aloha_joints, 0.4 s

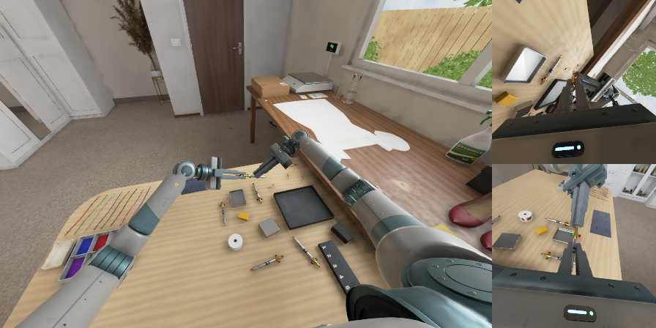R joints 45 39 -33 70 -74 90 -80, 651 -239 95, -9 83 -55, 99 11 0, 9. L joints 44 10 -46 86 -102 58 91, 643 -167 116, 9 -89 -44, 71 -26 66, 7. Torso joints 621. Base. Head -17 41. Camera 136 -26 653, 71 -22 -66, -29 -96 0
[0.768, 0.179, -0.811, 1.498, -1.783, 1.008, 1.595, 0.06, 0.792, 0.675, -0.583, 1.225, -1.286, 1.575, -1.403, 0.07, 0.621, 0.000, 0.000, 0.000, -0.299, 0.722]

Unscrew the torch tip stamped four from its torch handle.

[0.767, 0.176, -0.803, 1.500, -1.788, 1.022, 1.726, 0.33, 0.791, 0.674, -0.582, 1.225, -1.285, 1.574, -1.404, 0.00, 0.621, 0.000, 0.000, 0.000, -0.298, 0.721]
